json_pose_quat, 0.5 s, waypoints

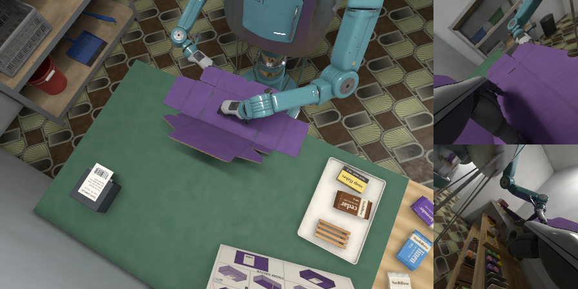R 265 -170 780, 17 46 -87, 30 82 49, 0, tips 26 83 87, 26 143 97, 5 40 64. L 430 0 865, 1 -1 -100, -8 100 -1, 73, tips 15 14 122, 15 -103 124, 6 -44 75. Base. Camera 804 211 1847, -24 -21 -95, -45 89 -8
{"right": {"position": [0.265, -0.170, 0.780], "rotation": [0.047, 0.168, 0.952, 0.251], "gripper": 0.000, "thumb": [0.026, 0.083, 0.087], "index": [0.026, 0.143, 0.097], "middle": [0.005, 0.040, 0.064]}, "left": {"position": [0.430, 0.000, 0.865], "rotation": [0.004, -0.041, 0.999, -0.007], "gripper": 0.073, "thumb": [0.015, 0.014, 0.122], "index": [0.015, -0.103, 0.124], "middle": [0.006, -0.044, 0.075]}, "base": [0.000, 0.000, 0.000]}

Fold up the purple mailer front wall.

{"right": {"position": [0.285, -0.174, 0.852], "rotation": [0.029, 0.165, 0.973, 0.160], "index": [0.028, 0.146, 0.093]}, "left": {"position": [0.429, 0.003, 0.852], "rotation": [0.001, -0.042, 0.999, 0.000], "gripper": 0.072, "thumb": [0.014, 0.011, 0.123], "index": [0.016, -0.109, 0.123]}}
